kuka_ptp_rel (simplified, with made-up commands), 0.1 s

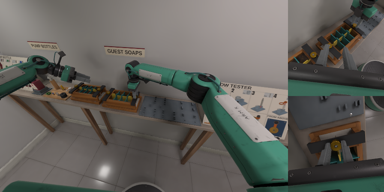R joints 92 -4 -94 57 -86 89 162, 663 112 903, -2 -2 -100, -98 20 2, 25. L joints 97 76 -90 94 -47 57 -53, 631 396 1043, 41 -71 -57, -87 -50 1, 33. Torso joints 550. Base. Camera 140 10 1350, 76 6 -65, 8 -100 0

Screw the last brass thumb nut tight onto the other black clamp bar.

R: GRIP(0.0)
